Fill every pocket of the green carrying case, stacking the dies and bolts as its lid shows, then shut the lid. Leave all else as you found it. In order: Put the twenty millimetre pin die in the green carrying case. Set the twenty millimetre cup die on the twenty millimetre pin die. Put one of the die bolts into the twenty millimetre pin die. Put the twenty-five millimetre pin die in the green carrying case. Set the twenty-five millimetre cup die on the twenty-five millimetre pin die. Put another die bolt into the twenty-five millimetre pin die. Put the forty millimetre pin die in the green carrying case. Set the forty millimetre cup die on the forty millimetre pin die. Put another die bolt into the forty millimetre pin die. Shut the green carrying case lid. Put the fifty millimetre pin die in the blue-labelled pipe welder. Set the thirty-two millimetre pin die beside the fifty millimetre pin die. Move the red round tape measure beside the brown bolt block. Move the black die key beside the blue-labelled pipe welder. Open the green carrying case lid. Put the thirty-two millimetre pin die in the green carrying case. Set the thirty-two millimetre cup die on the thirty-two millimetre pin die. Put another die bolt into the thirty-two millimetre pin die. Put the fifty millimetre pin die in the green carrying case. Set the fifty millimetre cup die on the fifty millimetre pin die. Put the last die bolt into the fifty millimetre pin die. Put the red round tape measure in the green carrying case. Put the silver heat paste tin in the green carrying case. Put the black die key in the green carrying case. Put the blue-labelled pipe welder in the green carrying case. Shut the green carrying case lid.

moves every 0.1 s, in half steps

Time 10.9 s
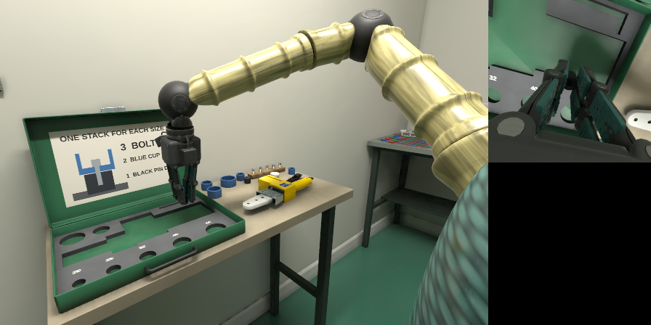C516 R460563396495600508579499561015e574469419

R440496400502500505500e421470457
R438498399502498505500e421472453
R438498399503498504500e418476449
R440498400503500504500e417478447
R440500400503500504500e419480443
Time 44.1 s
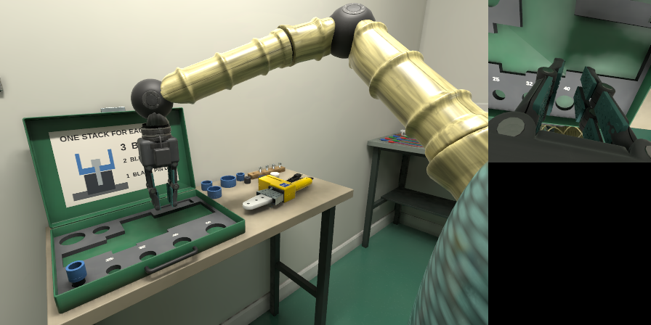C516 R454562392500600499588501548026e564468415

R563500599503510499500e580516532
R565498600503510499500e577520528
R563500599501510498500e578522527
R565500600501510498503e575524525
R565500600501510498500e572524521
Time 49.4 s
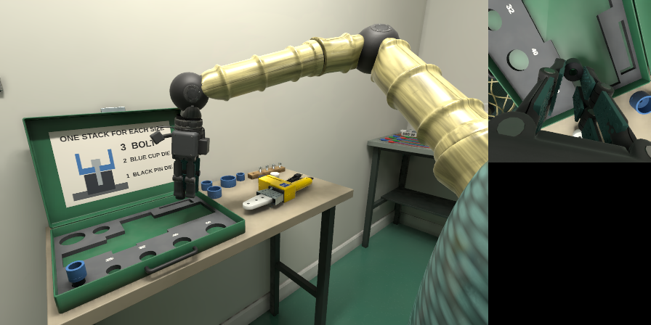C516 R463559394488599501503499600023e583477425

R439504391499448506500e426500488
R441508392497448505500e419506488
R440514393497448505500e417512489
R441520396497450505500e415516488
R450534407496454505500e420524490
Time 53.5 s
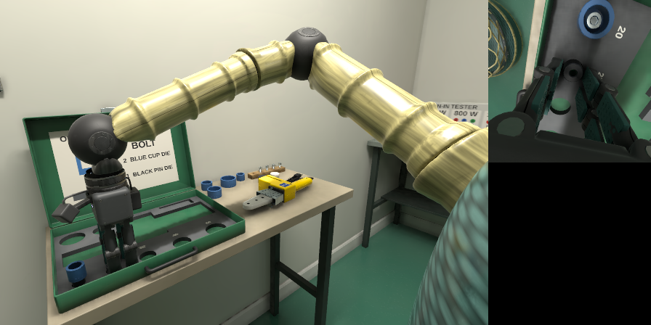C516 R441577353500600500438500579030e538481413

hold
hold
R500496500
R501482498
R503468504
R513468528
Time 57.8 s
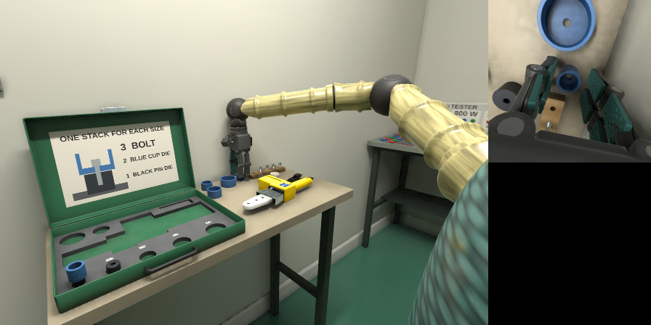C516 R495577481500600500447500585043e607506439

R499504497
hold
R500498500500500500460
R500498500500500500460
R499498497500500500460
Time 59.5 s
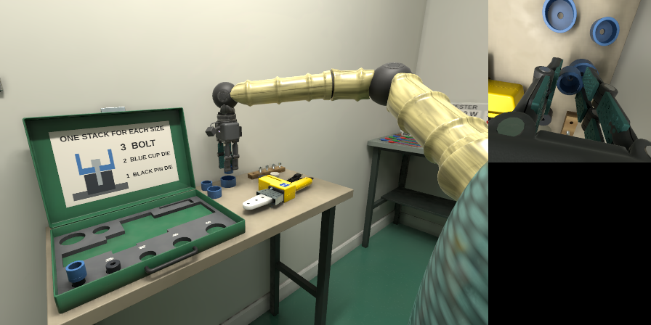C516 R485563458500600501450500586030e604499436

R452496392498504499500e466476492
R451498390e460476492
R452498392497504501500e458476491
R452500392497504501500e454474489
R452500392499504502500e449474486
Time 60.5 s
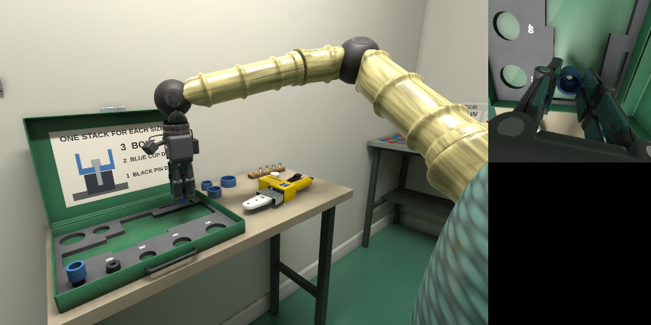C516 R459562399500600500456500590030e575483428

R451500394500504500500e428474470
R451500394500504500500e427476467
R452500392497504501500e427476463
R452500392497504501500e427476458
R454498393e424478455
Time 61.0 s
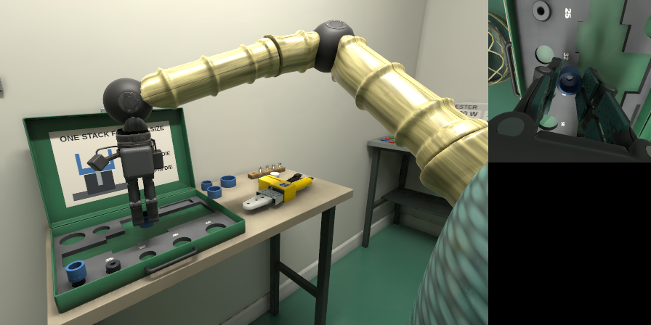C516 R446562370501600500459500591030e554476418

R453500395500504500500e424482455
R456506403e429488454
R469520432499502502500
R484530464
R495522487
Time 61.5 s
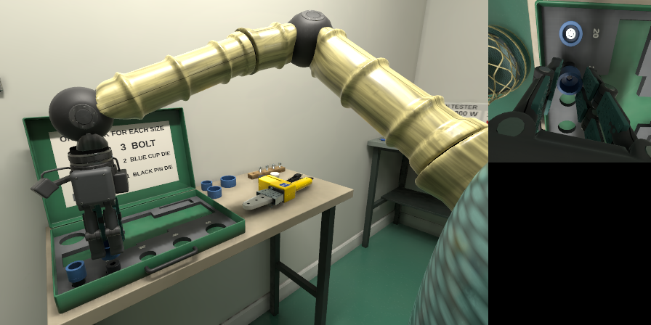C516 R437567351500600500461500592030e538473407

hold
hold
hold
hold
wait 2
R501500503
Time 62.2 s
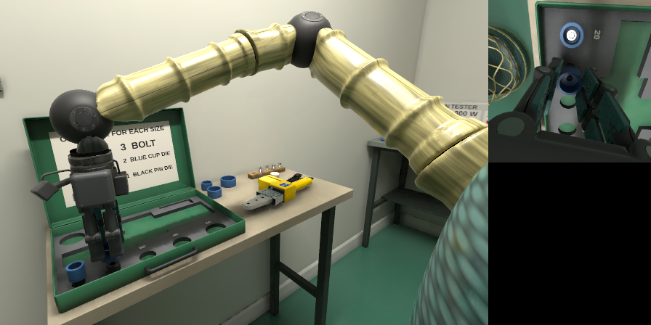C516 R437567351500600500461500592030e537474407

hold
hold
hold
R500508500
R500518500
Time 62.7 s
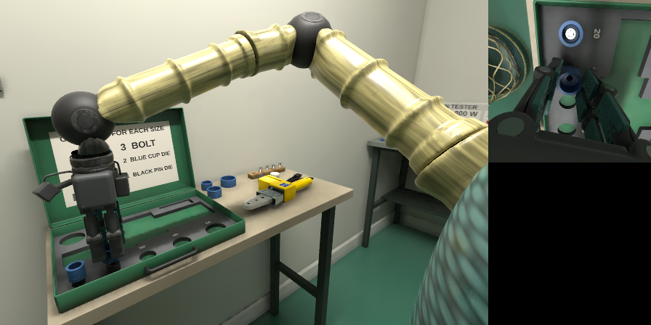C516 R437569351500600500461500592030e537474408

R501518498
R501510498
R500504500
hold
hold
hold
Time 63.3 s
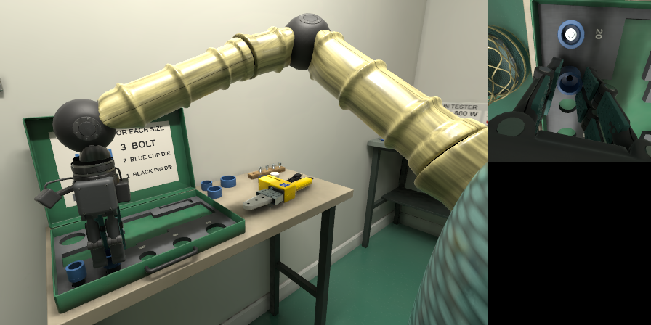C516 R437571351500600500461500592030e536475408

R500500500500500500510
R500500500500500500509
hold
hold
hold
hold
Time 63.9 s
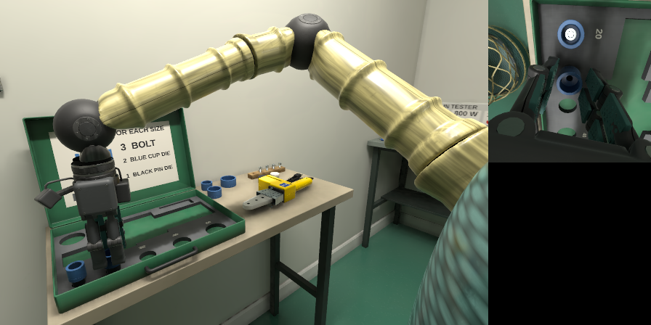C516 R437571351500600500461500592039e536475408

R501482498e504498502
R503464504e512492503
R514466527e529494514
R528480553500502500497e547500527
R543490581e568508539
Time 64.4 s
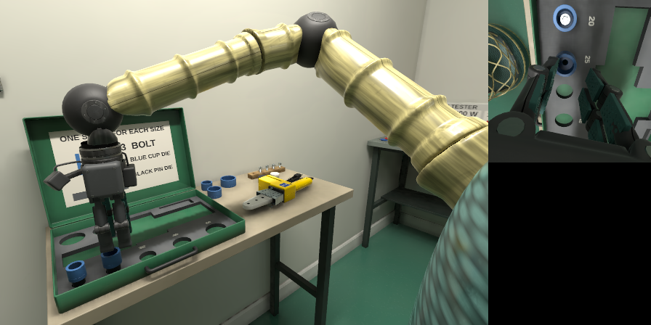C516 R441565357500600500461500592039e543474411

R551492596500500500496e580514545
R555494602500500500500e585516545
R554496604e584518543
R557496603501502498500e583522540
R557498603501502498497e581524535
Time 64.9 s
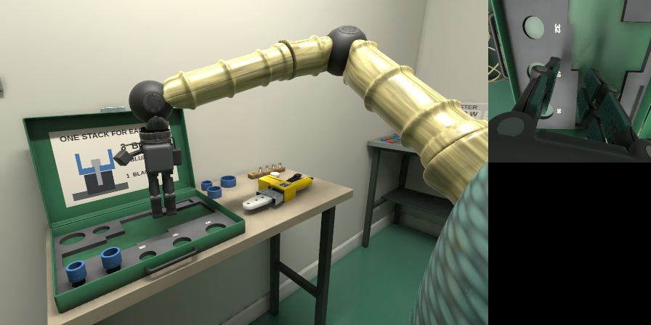C516 R455563385500600499462501593035e566479423

R555498602e580524532
R554498604e577526528
R554498604503502499500e575526525
R555500602e572528521
R555500602e569528518
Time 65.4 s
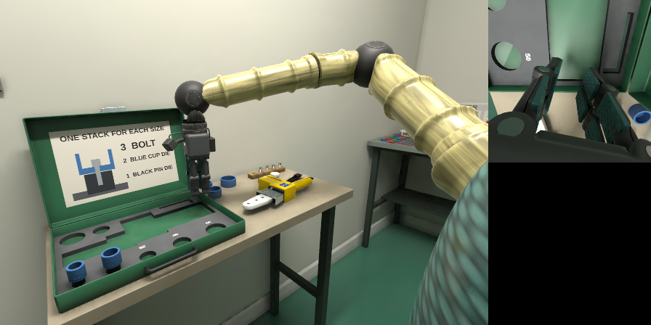C516 R471563413500600499463500593032e588487431

R554500604501502498496e566528514
R555500602e563530513
R555498602502502501495e559530511
R554498604e556528509
R556500605e548526507
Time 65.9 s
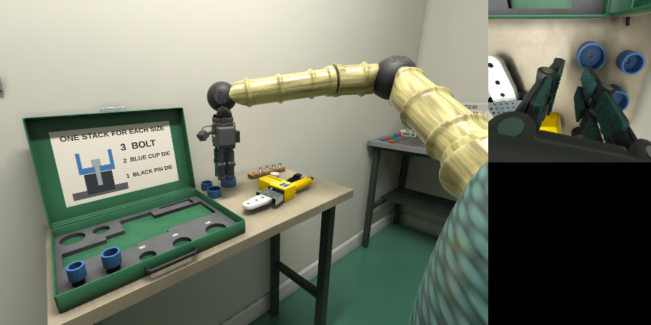C516 R486563442499600499465500593026e606495435

R555502602e542526505
R555500602501502498500e538526505
R555502602e531524504
R553502601503502499496e527522504
R553504601e522522504
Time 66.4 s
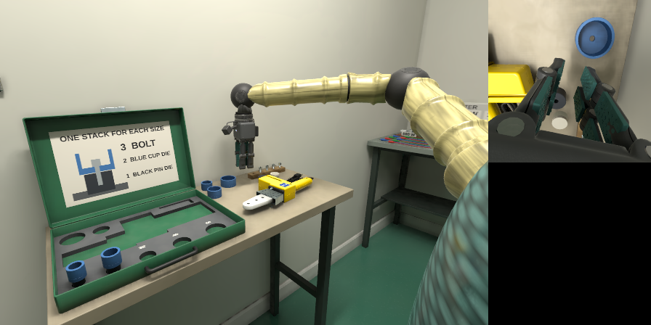C516 R501564470500600499466501594023e616503436

R552504599e518520504
R543508581
R531510560
R514506531
R503500508
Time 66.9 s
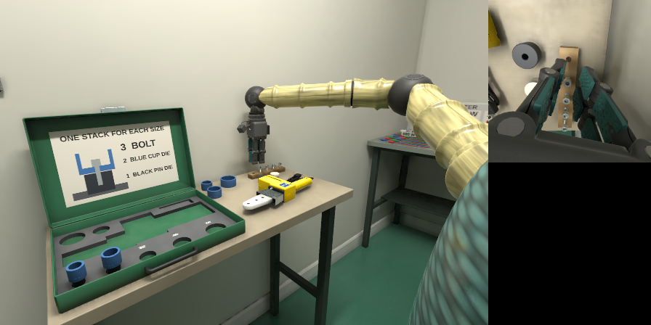C516 R512566490500600499466501594022e620506437

hold
hold
R498498499
hold
hold
R497498496
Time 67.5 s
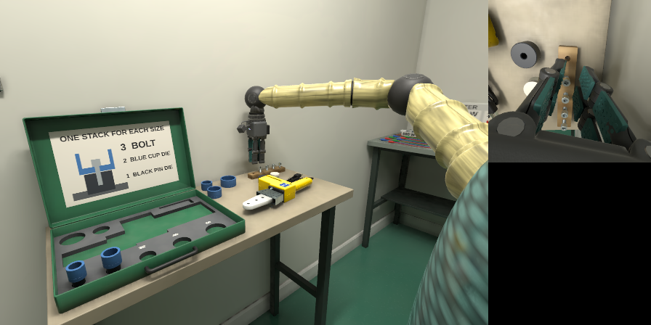C516 R511566490500600500466500594022e620506437

hold
hold
hold
R500514500
R499528502
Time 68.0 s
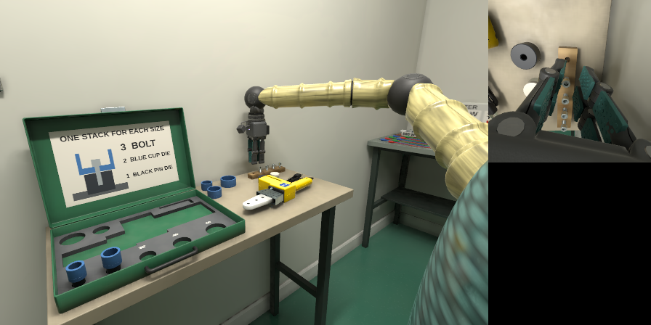C516 R511567490500600500466500594022e619506437

R499532502
R498526499
R499514497
hold
hold
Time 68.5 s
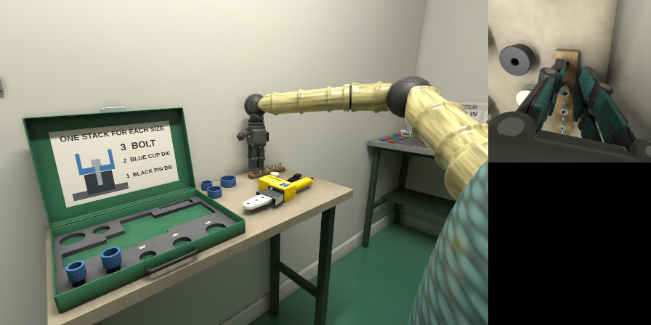C516 R511573490500600500466500594022e619508437

R500498500500502500478
hold
hold
R499498497
hold
hold
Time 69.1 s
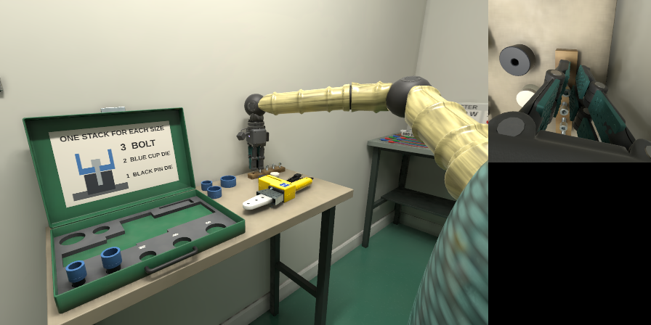C516 R511573490500600500467500594012e619508437

hold
R501490498
R501480498
R498476499e500500500
R496476494
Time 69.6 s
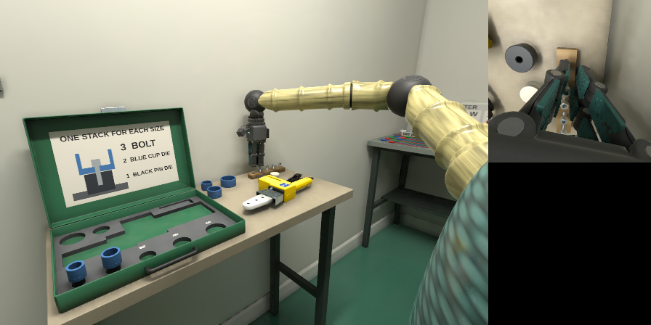C516 R511569490500600500467500594012e619507437

R487470476
R474458452500498500500
R457458424
R443466401e478474494
R439476393e473476496
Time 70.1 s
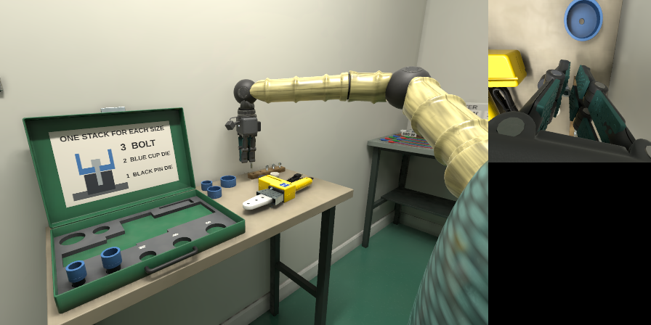C516 R501560471500600501466499594012e616501436

R440484393498498499500e469476496
R440486393e465472494
R440490391e459470493
R438490390e453468491
R437490392499498502500e449470491
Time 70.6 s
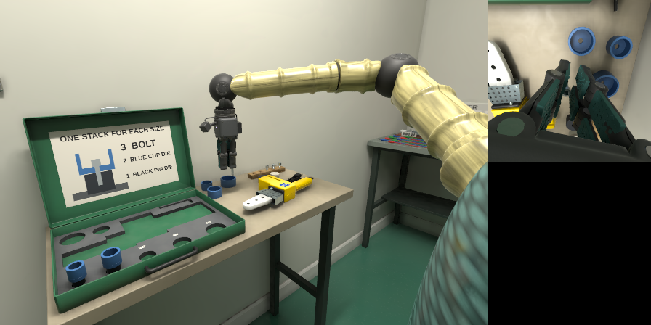C516 R484557442501600501465500594012e605493434

R439492393e445468489
R439494393e440466487
R438496390e434468484
R438498390497498501500e429470481
R439498393e428470479
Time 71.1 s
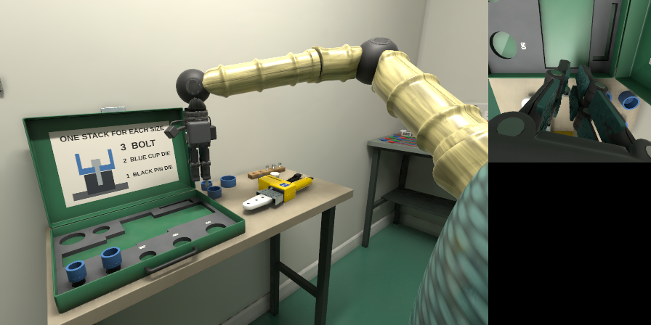C516 R468556413500600500464500593012e588484430

R439496391e423470476
R439498391e420470472
R438498390500498500500e418472467
R437498392e415476464
R439498393497498501500e416478462
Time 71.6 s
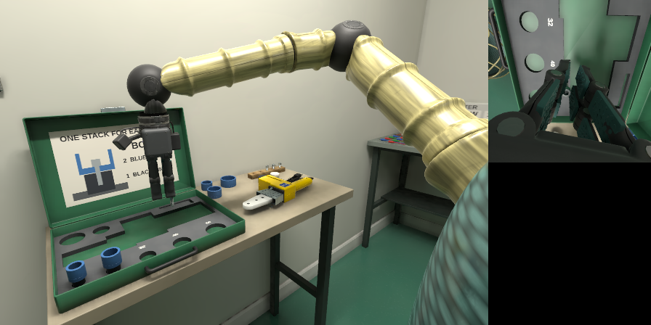C516 R451555383501600501463500593012e565476421

R439500393e418478458
R439502393e415482455
R439504391e413486451
R441506396499498502500e416488448
R453514417e431496458
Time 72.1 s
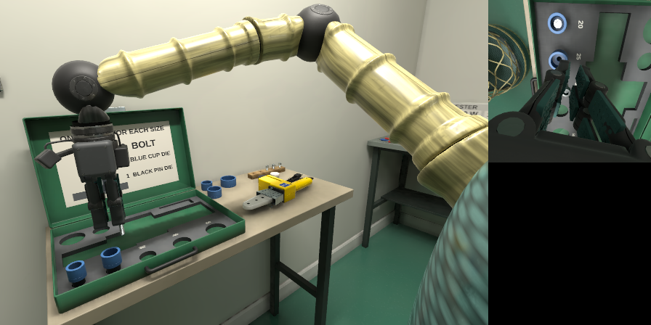C516 R435557355501600500462500592012e542470408

R468522442e451504472
R483516472e475506488
hold
hold
hold
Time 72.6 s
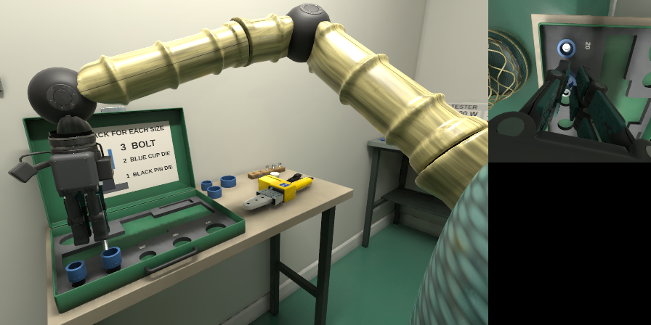C516 R432559349500600499462500592012e535471404

hold
R500500500
hold
R502502501
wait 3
R500502500
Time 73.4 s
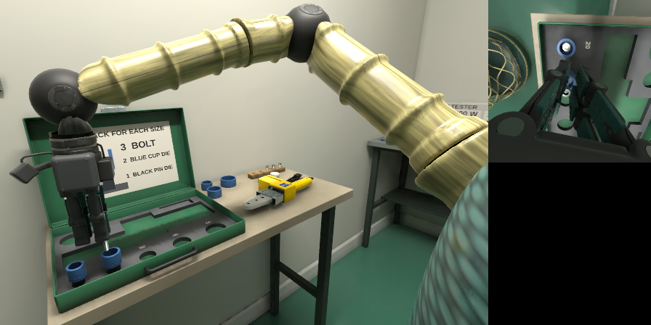C516 R433560349500600499462500592012e535471404

R502506501
R504508502
R505510503
R505510503
R504510502
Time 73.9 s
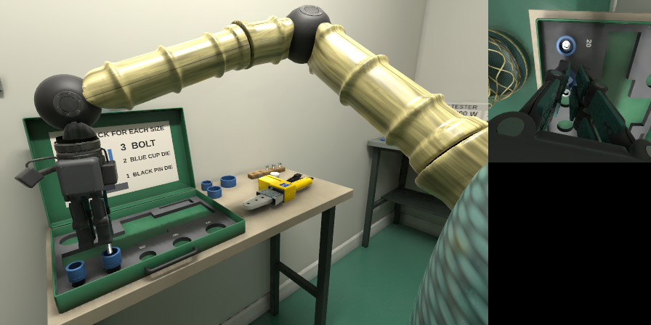C516 R434562350500600499462500592012e536472405

R502510501
R500510500
R500510500
R500510500
R499510497
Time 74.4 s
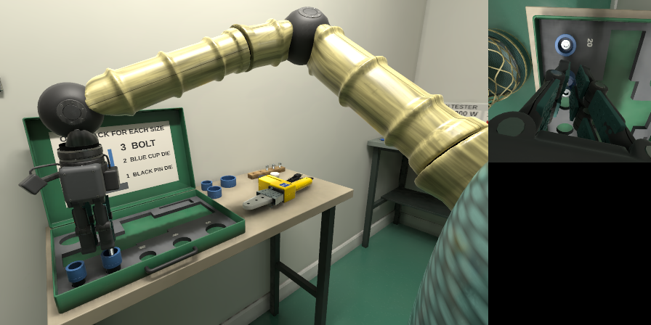C516 R434565350500600499462500592012e535472405

R499510497
R500510500
R500508500
R500508500e496508505
hold
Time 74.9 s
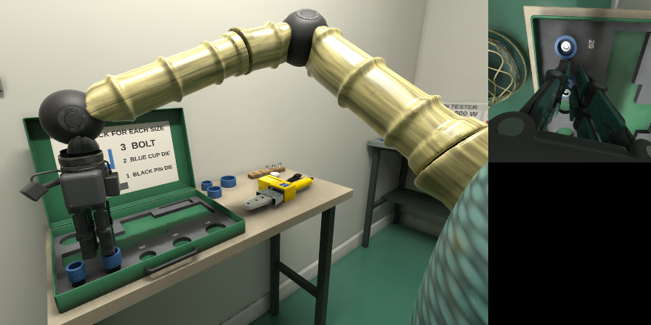C516 R434568350500600500462500592012e534474405

hold
R501498498
hold
hold
R500500500500500500510
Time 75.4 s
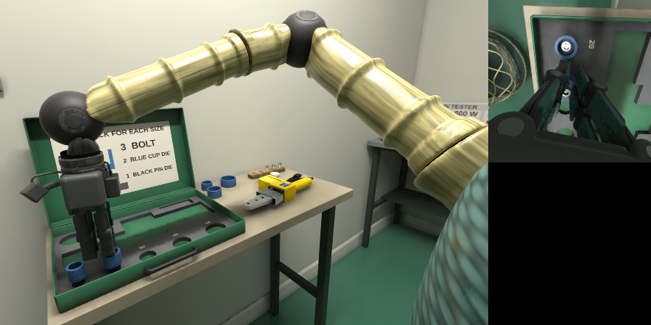C516 R434568350500600499462500592012e534474406

R500500500500500500507
hold
hold
hold
hold
R500490500
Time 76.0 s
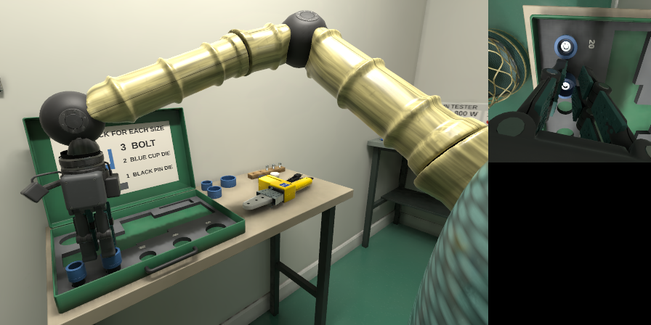C516 R434568350500600499462501592019e534474406

R503480504
R519478525
R536482551500500500504e550500529
R553488579500502500500e571508546
R564492593501502498507e587510551
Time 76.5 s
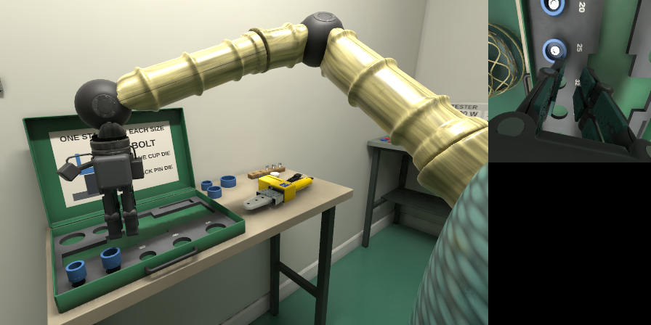C516 R443563363500600500462500593025e545473411

R568494599e594512550
R568496599500500500503e595516548
R569498600e595520543
R570498598501502498500e593522538
R568498599503502499503e590526535
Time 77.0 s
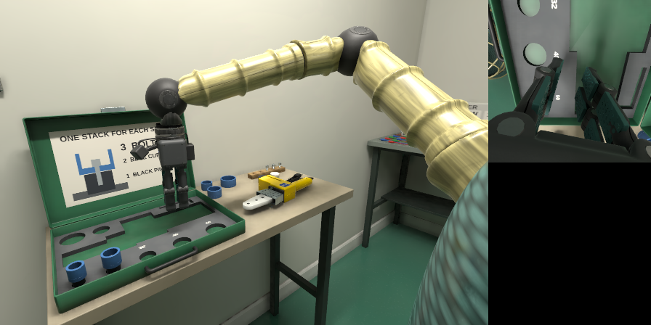C516 R462562391500600499463501593031e572478424

R568500599503502499505e590528530
R568502599e587530527
R569500600501500498503e587532522
R568500599e584534519
R568502599501502498503e581536517
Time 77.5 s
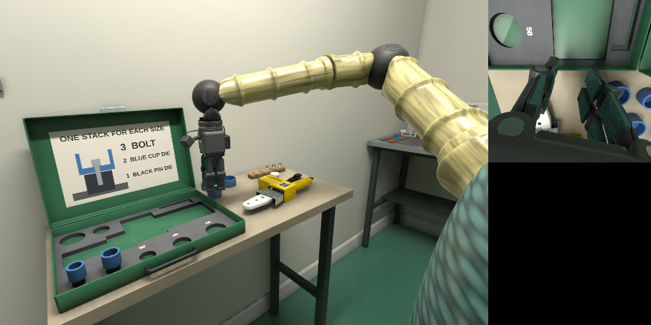C516 R480563418500600499464501593039e597487432

R568500599e578534513
R569500600501502498503e575536510
R568502599e570538507
R568504599503502499500e564538504
R567504601e561536503
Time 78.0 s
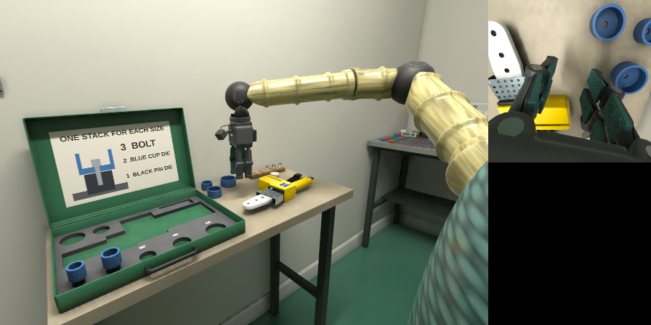C516 R499563445499600499465500594043e617498434

R568504599503502499505e555536502
R568508599e548534501
R565510596e542532500
R555514580e530530501
R539516557
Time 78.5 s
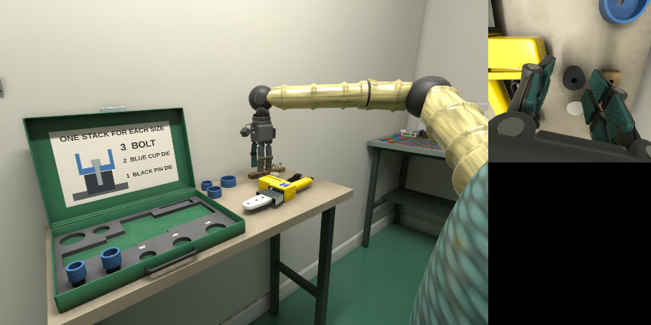C516 R516567469499600499466500594048e630508435

R518512531
R505502509
hold
hold
hold
hold
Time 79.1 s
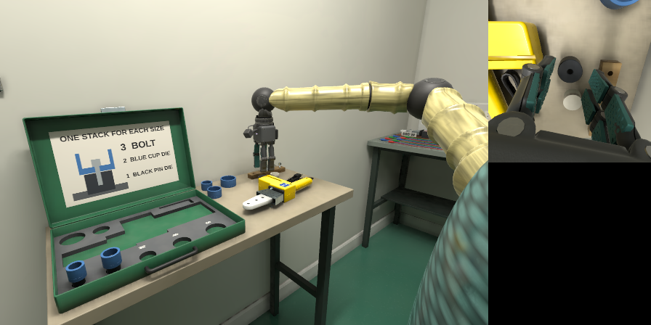C516 R517568472500600500466500594048e632509435

hold
R498496499
hold
R499498497
hold
hold
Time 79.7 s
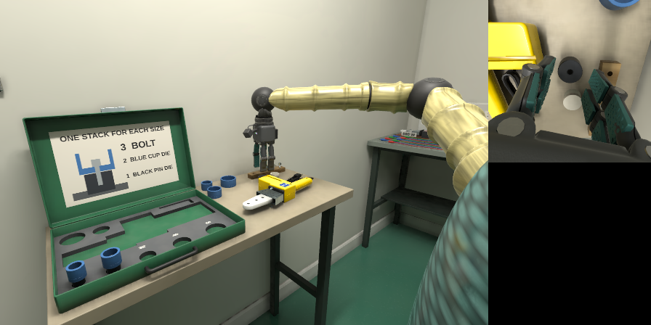C516 R517567472500600500466500594048e632509435

R498524499
R498546499
R500550500
R500538500
R501520498
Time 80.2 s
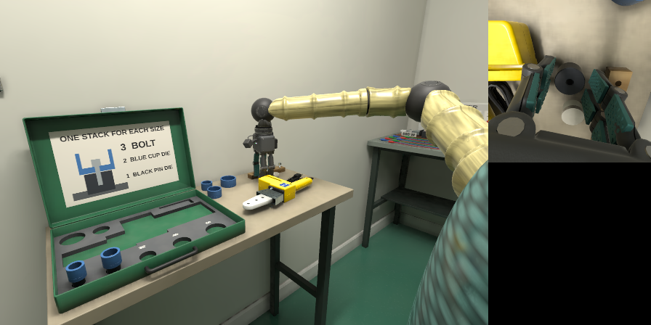C516 R517577472500600500466500594048e631511435

hold
hold
R498498499500500500460
R498498499500500500460
R500498500500500500460
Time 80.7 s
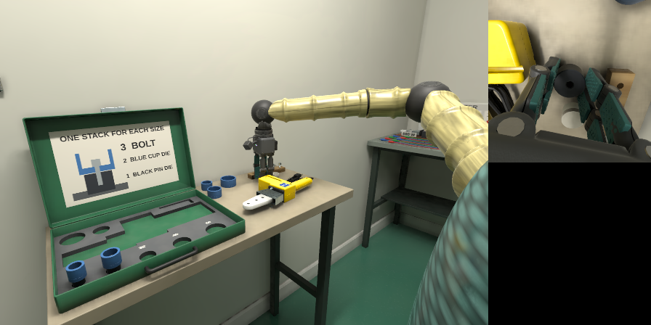C516 R517578472500600500466500594035e631512435

R501498498500500500490
R501498498500500500490
R499498497500500500490
R498498499
hold
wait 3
